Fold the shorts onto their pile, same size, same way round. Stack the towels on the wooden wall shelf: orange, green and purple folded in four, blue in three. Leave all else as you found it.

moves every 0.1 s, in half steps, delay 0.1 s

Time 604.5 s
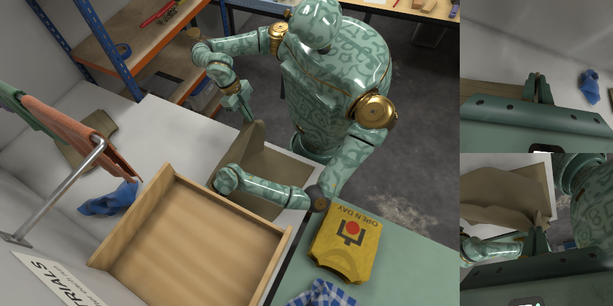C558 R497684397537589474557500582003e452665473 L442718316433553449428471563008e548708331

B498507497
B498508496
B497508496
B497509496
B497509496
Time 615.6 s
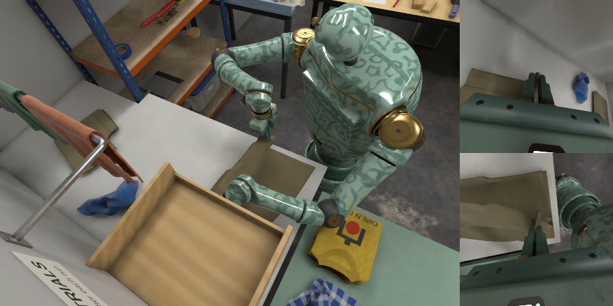C558 R512703389509599495551500586003e473665456 L451720311429559461430451552008e556710319

R540528478503500505500 L515512490508500504500
R540530478503500505500e514516452 L516516492509502503500
R539530476502500506500 L516516492509502503500
R538530477502500506500 L515516490509500503500
R539532479503500505500 L516518492509500503500
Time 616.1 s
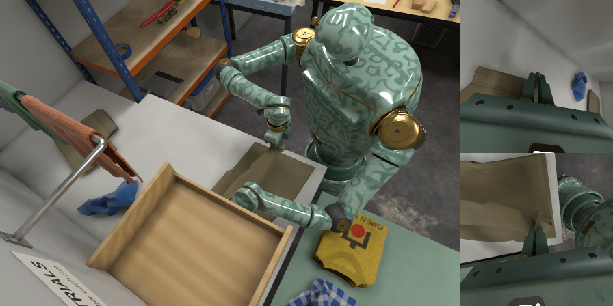C558 R523711383504600498551500586003e476667443 L454723308427559466432445549008e562713316

R538534477503500505500 L517520489509502503500
R539534476504500507500 L519524489509502503500
R538534474504500507500 L520526487509502503500
R503500493500500500500 L502502496500500500500
L498496497
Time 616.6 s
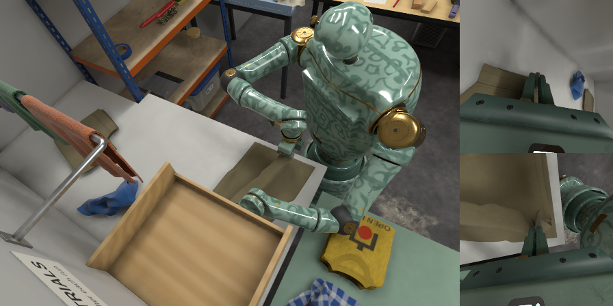C558 R532720379499600501551499586003e482670431 L457726307425559470435439546009e567715314

hold
L498498497499500498500
hold
L499502496
R496500498 Le504496492
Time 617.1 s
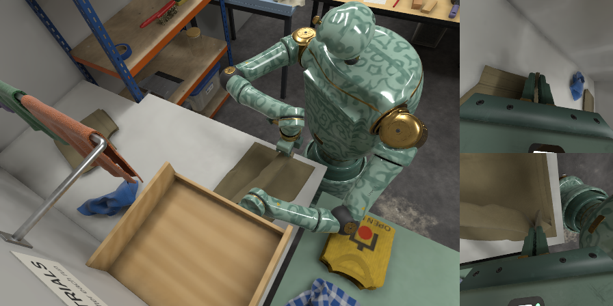C558 R530718379500600500551500586003e481669433 L457725306425559470434440546009e567715314

hold
L501504494e504488485
Le504488488
hold
hold
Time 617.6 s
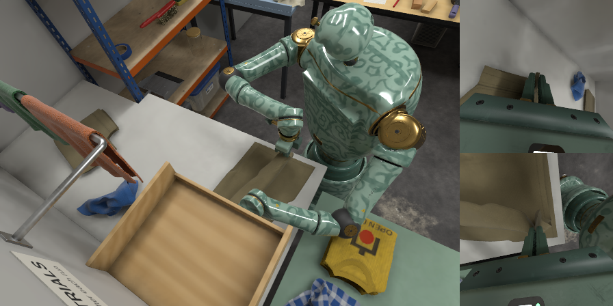C558 R530718379501600500551500586003e481669434 L457726306425559470434440546009e567713311

hold
hold
hold
hold
L500498500e501490490
Le503470472
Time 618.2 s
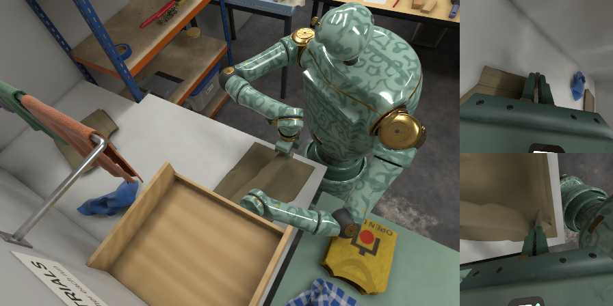C558 R530718379501600500551500586003e481669434 L457726306425559470434440546009e567713311

Le502452460
Le502446460
L501498502e500444464
L501498502e499442469
Le497442473
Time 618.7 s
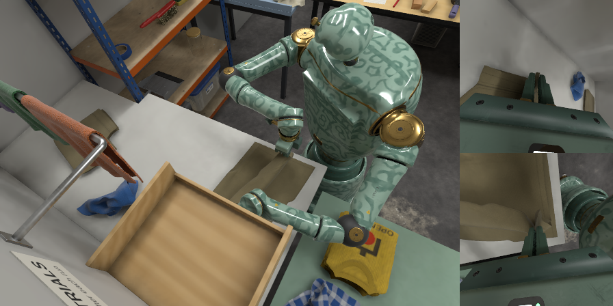C558 R530718379500600500551500586003e481669434 L457726306425559470434440546009e567701303

Le494442477
L500500500500500500500e495452482
L500498500e496472491
Le501490497
hold
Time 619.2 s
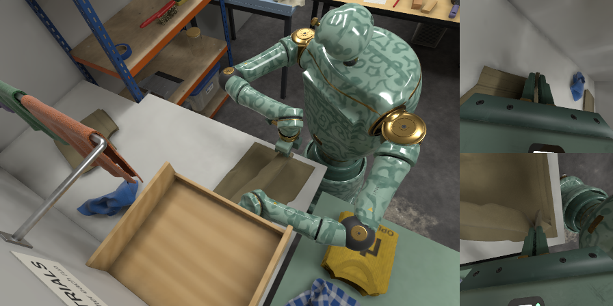C558 R530718379501600500551500586003e481669434 L457726306425559470434440546009e566689298

hold
hold
hold
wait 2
R509506496501500502500 L504504499501500502500
R516514492502500503500 L508510497504500502500
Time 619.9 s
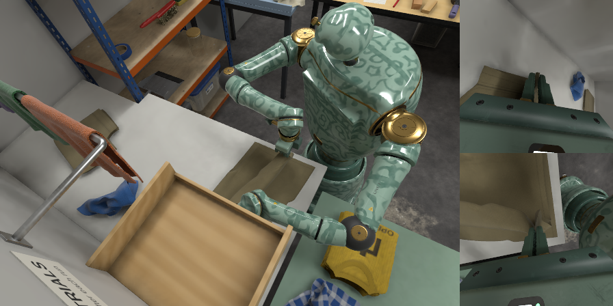C558 R530718379500600500551500586003e481669434 L457726306425559470434440546009e566689298

R525522483503500505500 L513516494507500503500
R530530480503500505500 L514518493507502503500
R533534478503500508500 L514522493507502503500
R532534479503500508500 L514522493508500502500
R532534479503500508500 L516522494509500503500
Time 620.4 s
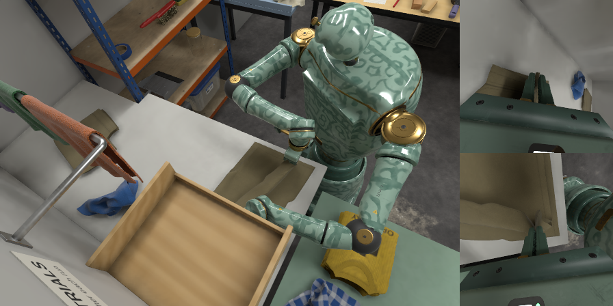C558 R537725374495600503551500586003e486671425 L460731304424559474436436543009e570691296

R532534479502500506500 L516522494509502503500
R533536481503500505500 L514522493507502503500
R532536479503500505500e534528468 L514522493507502503500
R530536480 L513522494507500503500
R528536481501500504500 L513520494507500503500
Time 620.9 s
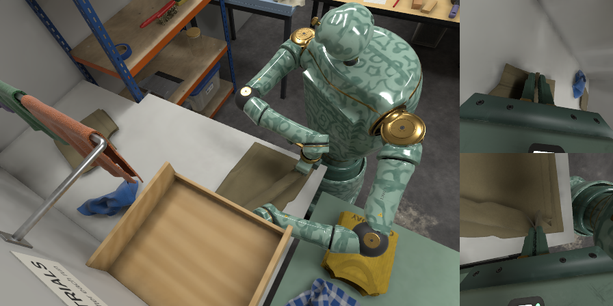C558 R546736368490599507551499586003e496677413 L464737302422559479438431538009e576694295

R523530484 L509518496507500503500
R518522488499500503500 L508512497
R511512495 L504506499503500501500
R504504499500500500500
hold
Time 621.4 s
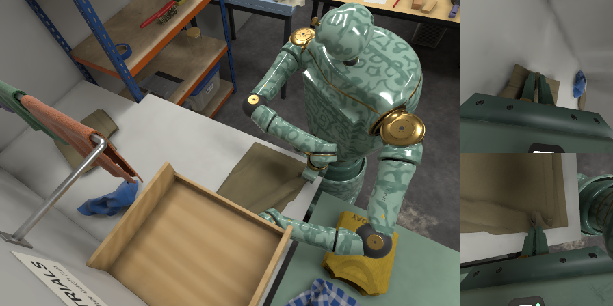C558 R549741365488599507551500586003e501680410 L465740302421559482439429536009e578696294

hold
R492488506499500498500 L497492502497500499500
R483474511498500497500 L493486504494500499500
R473460518497500495500 L488478508493498497500
R468450524497500492500 L485474510489498495500e474484505
R462444526497502492500 L483470511488498496500
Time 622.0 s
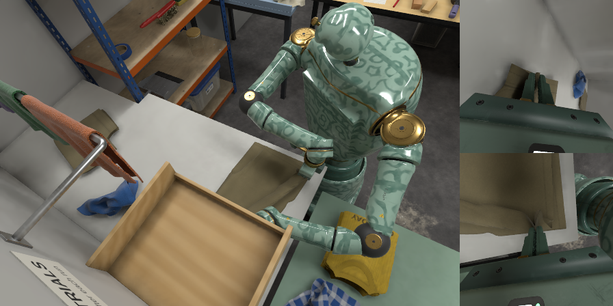C558 R545735368491599505551500586003e494676415 L464737303422559479438432538009e575694295

R460444527497502492500 L483470511488496496500
R462446526497500495500e461476546 L483472511489496495500
R462446526496500493500 L482472509489496495500
R461446524497500492500 L483474511489498495500
R459446525496500491500 L485476510489498495500
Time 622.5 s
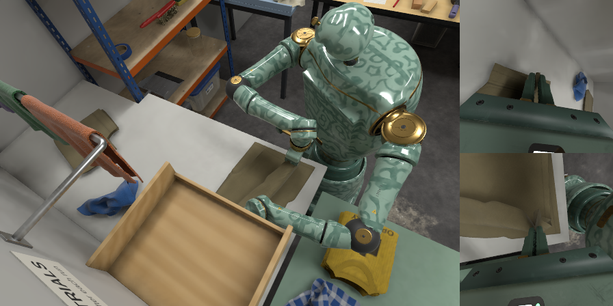C558 R535721375498600501551500586003e484669428 L459730305425560471434439543009e567691298

R461446524494500492500 L485476510489498495500
R461446524494500492500 L483476511491496497500
R461448524496500491500 L483478511491496497500
R461448524496500491500e478488553 L485478510491496497500
R459448525494500492500 L485478510489498495500
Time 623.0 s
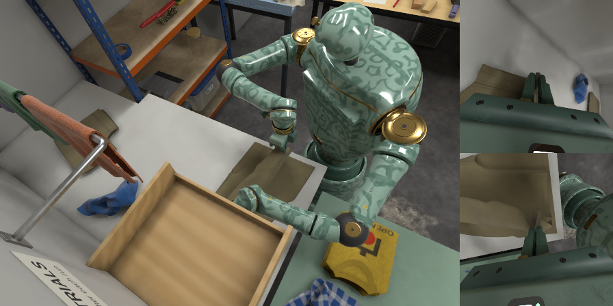C558 R524707381506600497551500586003e477663442 L455725308429560463430445547008e561689302

R457450526494500492500 L486480512489498495500
R456452524495502489500 L485480510489498495500
R455452526495502489500 L483482511491496497500e473484518
R453454527494500492500 L483482511491496497500
R451456528494500492500 L483482511491498497500
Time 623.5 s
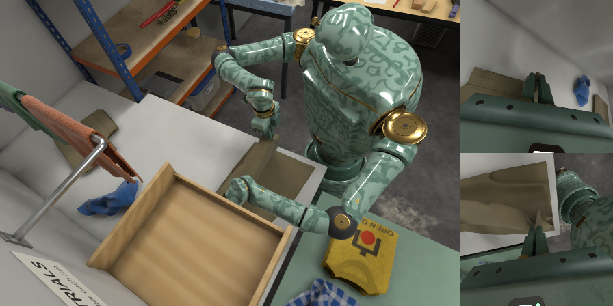C558 R513695387514599492551500586003e474661454 L451721310432559457427452549008e555686305

R451458528496500493500 L483484511492498496500
R450458529496500493500 L482482512491498497500
R450460529496500493500 L483484514491498497500
R448462530497500492500 L484486513489498495500
R445466530497500492500 L482488512492496496500
